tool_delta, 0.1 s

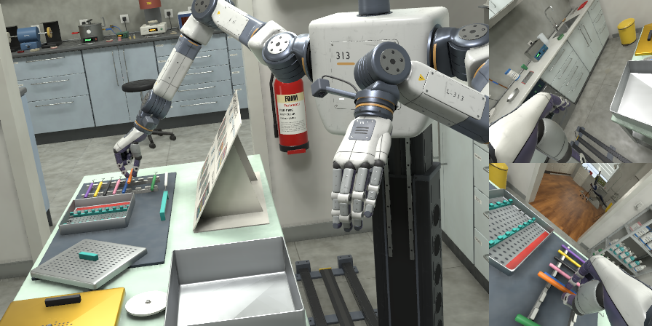R -407 567 1845, 0 100 1, -100 0 -6, 0, tips 15 37 124, 16 57 125, 7 44 67, -10 40 59, -21 39 54. L 131 383 941, 0 100 0, 51 0 86, 96, tips 15 12 123, 21 -106 124, 4 -106 125, -13 -107 122, -28 -104 102. Base. Camera 631, -3 30 95, 99 11 0

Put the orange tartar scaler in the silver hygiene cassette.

R542515494499500500500t501507498i501493498m500500498r500500499l500501498 L500499500 B500500500
